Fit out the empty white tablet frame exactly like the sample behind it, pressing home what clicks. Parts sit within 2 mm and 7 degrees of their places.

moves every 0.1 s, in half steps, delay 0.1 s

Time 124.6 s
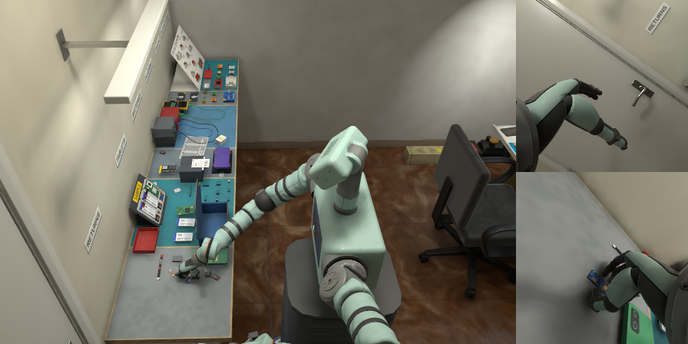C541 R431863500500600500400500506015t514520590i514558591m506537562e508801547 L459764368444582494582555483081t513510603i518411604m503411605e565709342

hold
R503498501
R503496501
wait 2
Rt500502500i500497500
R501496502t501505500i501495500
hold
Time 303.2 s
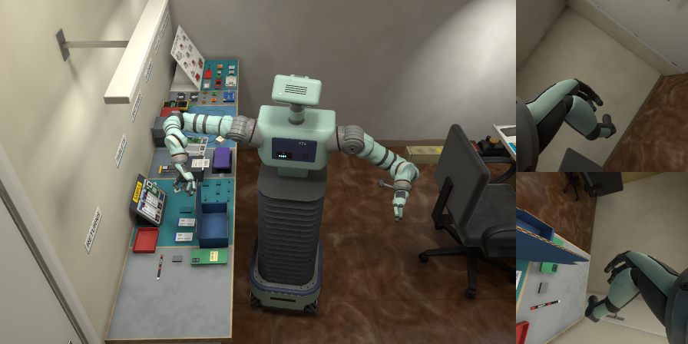C541 R426795550468583454576494436033t513508593i513571593m506537562e408779651 L626795513498583444528554579011t515478590i514444592m506463562e664816606

hold
hold
hold
hold
R473510500501492504500
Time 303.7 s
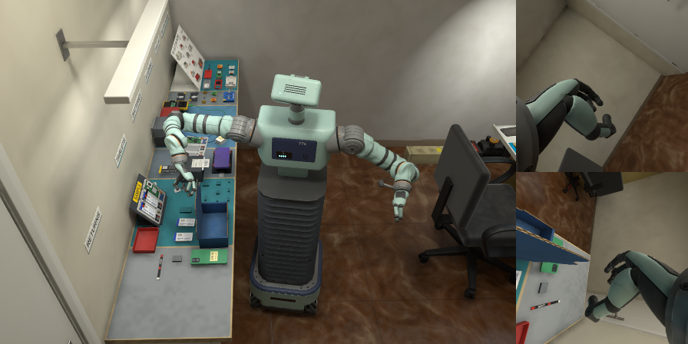C541 R426795550468583454576494436033t513508593i513571593m506537562e408779651 L626795513498583444528554579011t515478590i514444592m506463562e664816606

R443526496502482508500
R434534496503474512500
R440536501505470515500
R453534503505468517500
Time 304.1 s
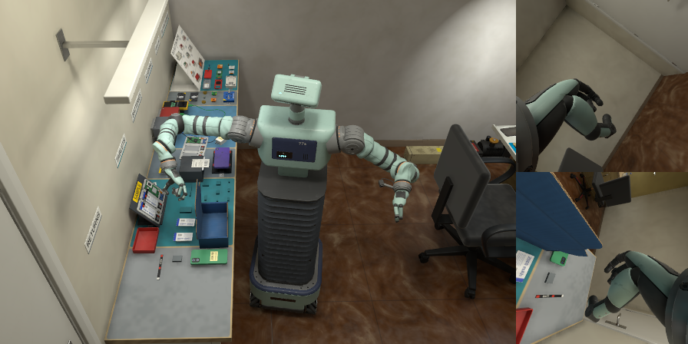C541 R413802549470582451587502451033t513508593i513571593m506537562e407783650 L626795513498583444528554579011t515478590i514444592m506463562e664816606

R466530506505468517500
R476528509506470519500
R483528511508470519500
R487526512509468516500
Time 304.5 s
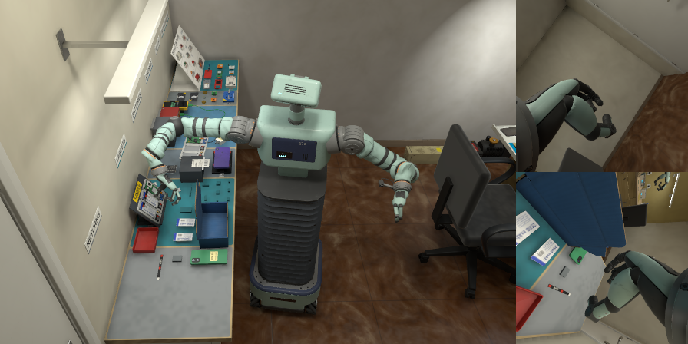C541 R407809550472580447595516474033t513508593i513571593m506537562e407784647 L626795513498583444528554579011t515478590i514444592m506463562e664816606

R491526513511468516500
R496526514513470515500
R498524515512470513500
R503522516512468513500
